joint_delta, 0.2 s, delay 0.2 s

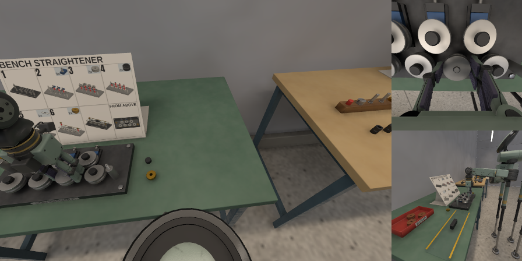R joints -111 101 78 115 75 96 -6, 491 338 63, 0 0 -100, 1 -100 0, 53. Torso joints 619. Base. Head -7 49. Camera 234 -9 496, 66 -8 -75, -12 -99 0

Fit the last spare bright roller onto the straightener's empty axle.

R499495508504508494499515 B500500500
